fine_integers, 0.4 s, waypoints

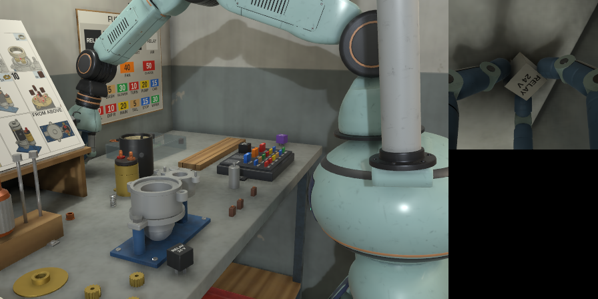R 672 93 33, 21 22 -95, 98 -11 19, 30, tips 0 -21 147, 20 11 146, -22 12 146. Base. Camera -97 827 329, 41 -88 -26, -91 -42 0
67230,9324,3270,-22735,-20838,-4734,3014,0,-2139,14656,1990,1149,14592,-2155,1235,14620,0,0,0

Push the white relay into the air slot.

67232,9329,4370,-22735,-20837,-4737,1454,0,-1479,14428,1207,715,14318,-1293,800,14279,-15,-2,0
